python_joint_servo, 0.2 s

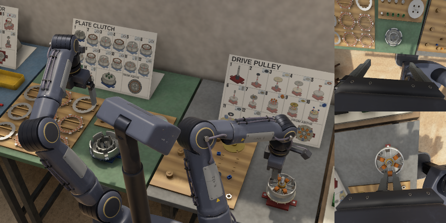R joints -59 45 -99 106 31 70 46, 389 -300 141, 0 0 -100, -100 3 0, 12. L joints -15 -5 -21 75 -23 107 -13, 323 391 357, 0 0 -100, 0 -100 0, 110. Torso joints 475. Base. Camera -654 -397 1432, 65 30 -70, 37 -93 -6
right.servo_j([-1.031, 0.785, -1.731, 1.855, 0.536, 1.222, 0.804])
right.gripper.move(0.012)
left.servo_j([-0.263, -0.092, -0.359, 1.303, -0.399, 1.867, -0.224])
left.gripper.move(0.110)
torso.move(0.475)
base.move(0.000, 0.000, 0.000)

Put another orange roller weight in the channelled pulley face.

right.servo_j([-1.045, 0.773, -1.725, 1.875, 0.522, 1.202, 0.763])
right.gripper.move(0.000)
